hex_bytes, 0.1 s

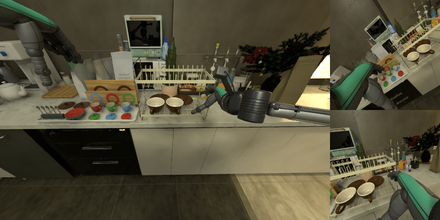R 146 240 397, -53 67 52, 56 -18 81, 96, tips 15 -26 115, 21 120 115, 4 120 117, -13 121 113, -28 116 93. L -250 75 282, 0 99 17, 0 17 -99, 96, tips 15 12 123, 21 -106 124, 4 -106 125, -13 -107 122, -28 -104 102. Base. Head 0 30. Camera 473, 0 58 81, 100 0 0

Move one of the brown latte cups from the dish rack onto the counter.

7C37D08B27BD8AA888000800800800800800800800800800800800800800800800800800800800800800000800800800800800800800800800800800800800800800800800800800800
